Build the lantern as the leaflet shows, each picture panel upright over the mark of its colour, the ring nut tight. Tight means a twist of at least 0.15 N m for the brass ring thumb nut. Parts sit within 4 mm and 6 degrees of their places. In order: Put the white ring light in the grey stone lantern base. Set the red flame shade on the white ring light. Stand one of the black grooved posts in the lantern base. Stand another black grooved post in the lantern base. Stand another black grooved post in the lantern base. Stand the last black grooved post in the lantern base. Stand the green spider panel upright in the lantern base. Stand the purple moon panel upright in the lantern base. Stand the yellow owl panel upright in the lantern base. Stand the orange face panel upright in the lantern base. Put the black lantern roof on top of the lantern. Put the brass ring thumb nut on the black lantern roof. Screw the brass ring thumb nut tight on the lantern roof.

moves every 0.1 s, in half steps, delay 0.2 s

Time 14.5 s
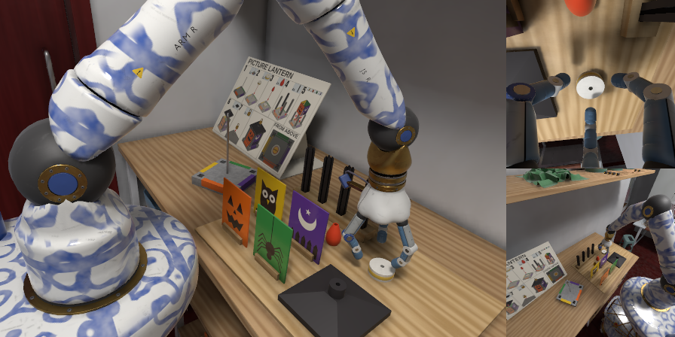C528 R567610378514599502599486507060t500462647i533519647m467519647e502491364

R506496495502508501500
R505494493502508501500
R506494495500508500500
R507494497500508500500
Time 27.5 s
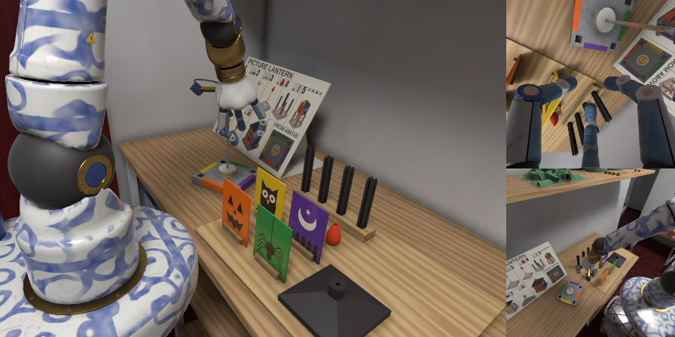C528 R505577436520595526576468557042t500471647i525515647m475515647e459470363

R583512450494540505500
R581518449492540504500
R580524448493538503500
R575528447493538503500
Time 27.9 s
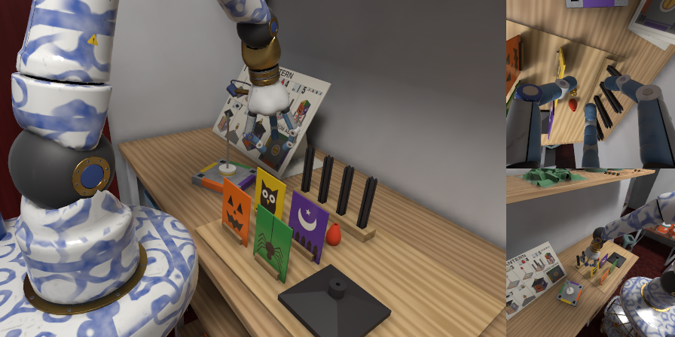C528 R522579425521597515590475535043t500471647i525515647m475515647e464472366

R570534444494540501500
R566540443493540500500
R559548443494538498500
R553552442494538498500
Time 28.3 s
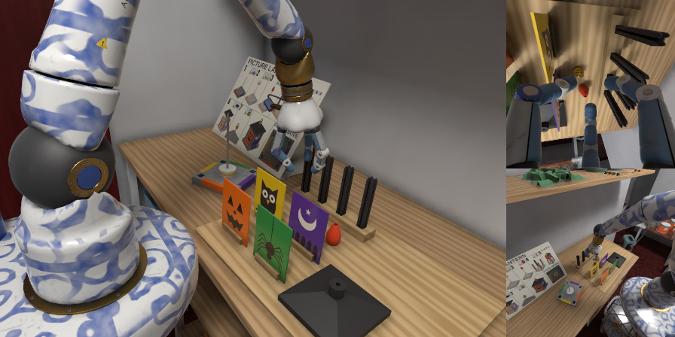C528 R537586413522598505597478509043t500471647i525515647m475515647e472476371

R547562443495536497500
R539570447495532497500
R525566464497522498500
R512552479
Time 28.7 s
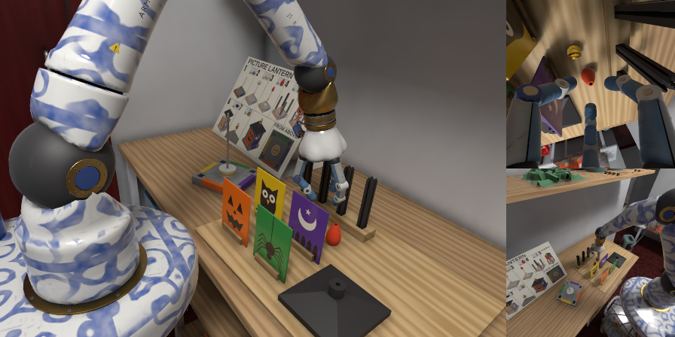C528 R547599402523597495596477485043t500470647i525515647m475515647e480482378

R504528491
hold
hold
R499498502500502500500
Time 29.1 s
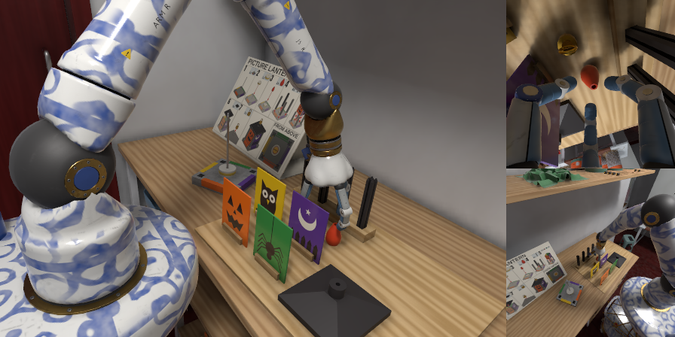C528 R549606398523597494595476481043t500470647i525515647m475515647e484485381

hold
hold
R504516501498498499500
R506534502
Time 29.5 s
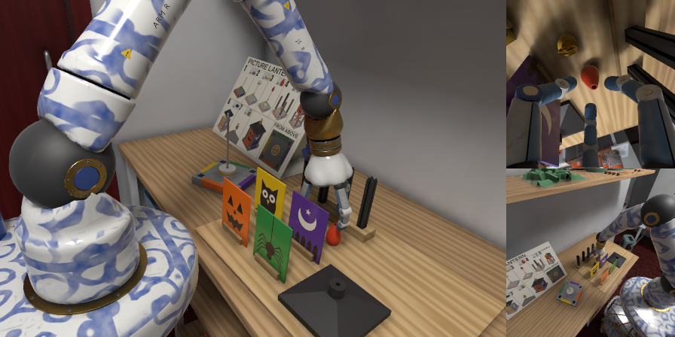C528 R549606399523597493595476480043t500470647i525515647m475515647e484485381

R509544501
R510542500501500498500t500503500i498498500m503498500
R508534498t500505500i496497500m505497500
R504522498t500505500i496497500
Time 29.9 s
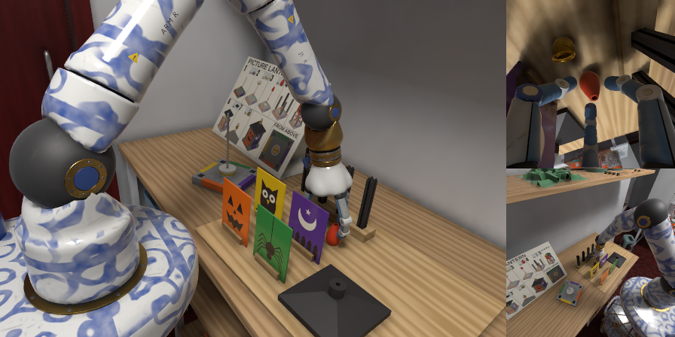C528 R550614399523597493595476481042t500471647i525515647m475514647e488490384

R501510498t500505500i495497500m505497500
Rt500505500i495497500m505497500
R500500500t500505500i495497500m505497500
Rt500501500i498499500m501499500
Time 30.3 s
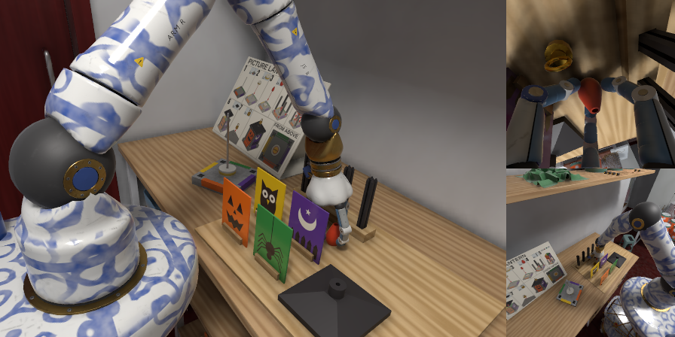C528 R551617399524597493595475481028t500478647i519511647m481511648e489492385

Rt500504498i494497497m506496497
Rt500508496i489494494m512493494
R500498500t500511495i487492493m515491492
R497480501t500508497i491495496m511494495
R492458502500498500500t500506498i494496498m508496497
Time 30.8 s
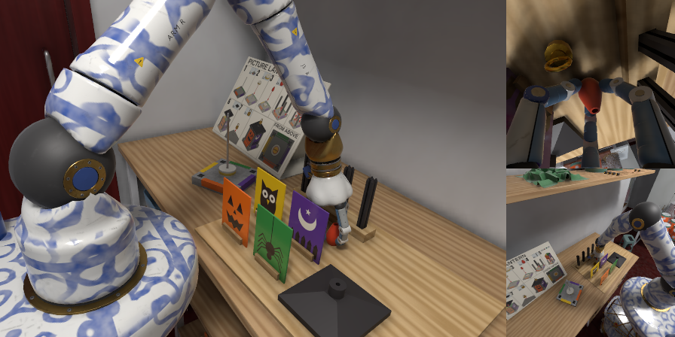C528 R551617399524597493595475481025t500479646i518510646m482510647e489492385

R484434509500492500500m507496497
R482418519501484503500i494497498m506496497
R476418535499474504500i494496497
R473428549498468506500i493496496m507495496
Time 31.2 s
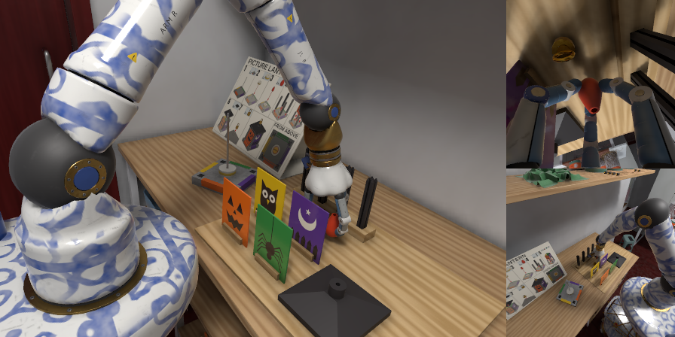C528 R549607400524597495596475484026t500478647i518510647m482510647e483485380

R464446563499464504500t500507497i492495496m508494496
R458456568499462504500
R447460566499462504500
R442460562499462504500
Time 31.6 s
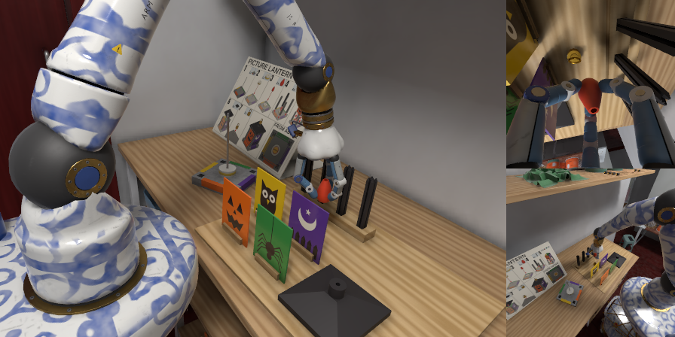C528 R541592413522598500597478511026t500478647i518510646m482510646e476479376

R437458556501462503500i493496497
R436456553503462502500
R436456551503464502500
R435458552501462503500
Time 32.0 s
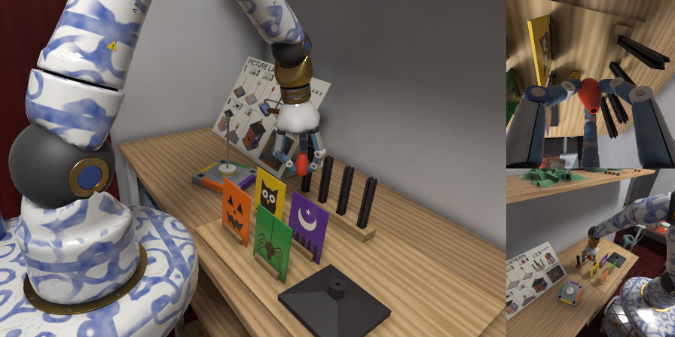C528 R528584425519598506591480537026t500478647i518510646m482510646e470476373

R434458554502462501500
R436460553502462501500
R437462556503464499500
R437466559503464499500
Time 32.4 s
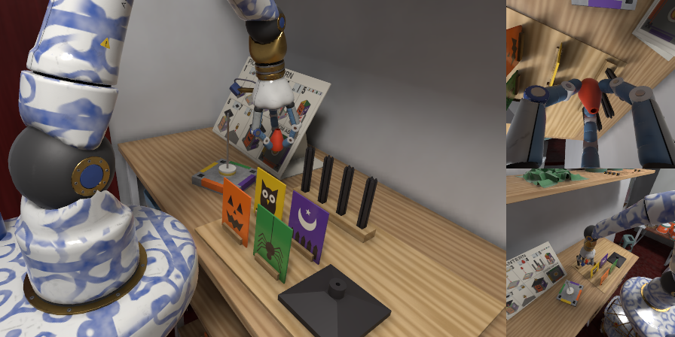C528 R516576435517598511580480557026t500478647i518510646m482510646e465473370

R438468564503462499500
R441470564501462498500
R441474568502464497500
R442478569504466498500
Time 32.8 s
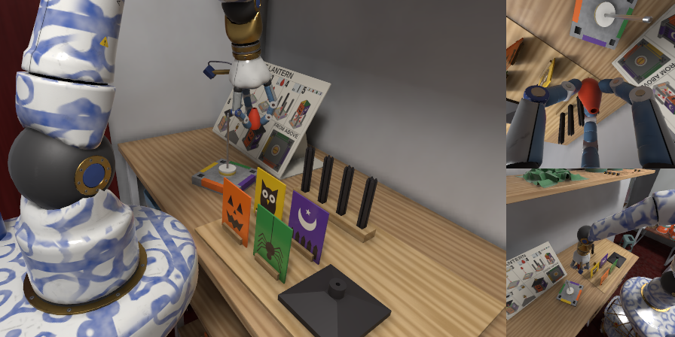C528 R503569448514598517561478576026t500478647i518510646m482510646e462473371

R451486564504476498500i494495497
R464492553503486499500
R477502533
R490510515
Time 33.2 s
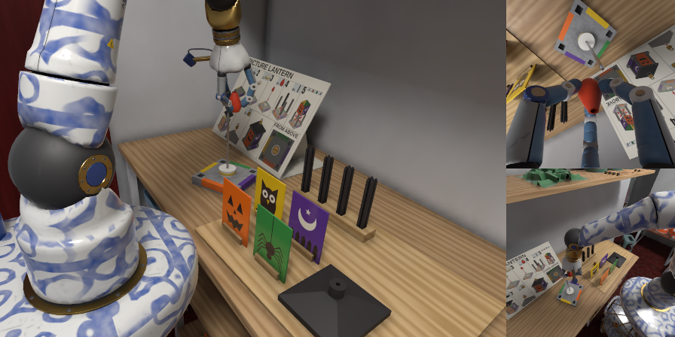C528 R492565461512597521544476586026t500478647i518510646m482510646e462475376

R497510505
hold
hold
hold
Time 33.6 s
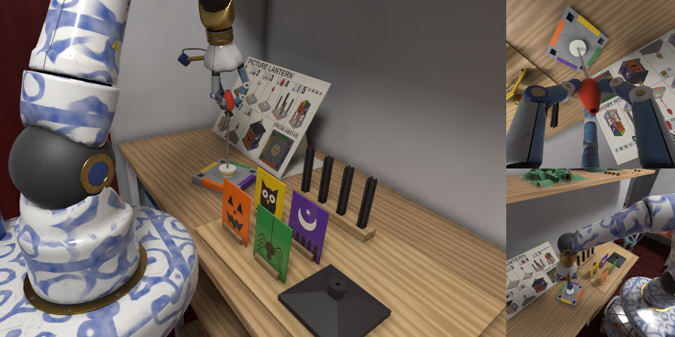C528 R489567465512597521543476587026t500478647i518510646m482510646e462476378

hold
R502502501494500501500
R502506501492500502500
R502510504492500502500
R502510501494500501500
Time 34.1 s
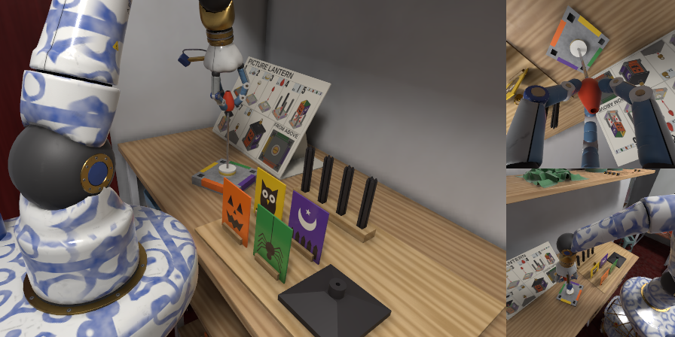C528 R490567465511598518543479588026t500478647i518510646m482510646e462477380

R502508501
R500508500499500502500
R500510500
R500512500t500508497m507494497
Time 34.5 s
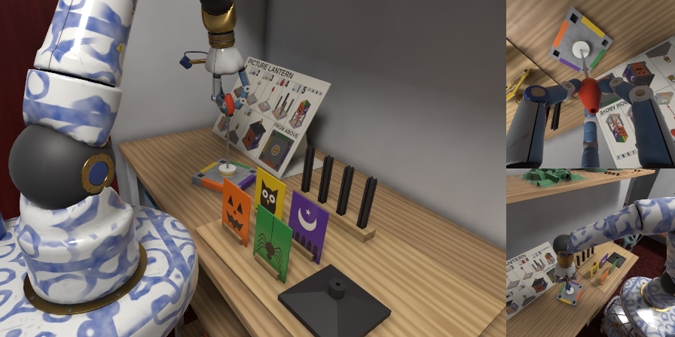C528 R490569465510598516543481588026t500478647i518510646m482510646e463478382

R500510500
R501508498
R501506498
hold
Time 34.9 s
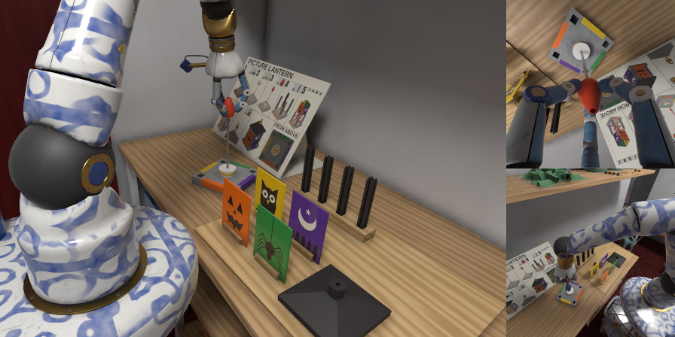C528 R490571465510598515543482588026t500478647i518510646m482510647e464479383

hold
Rt500506498i497497499m505496498
R500502500
R500514500t500506497
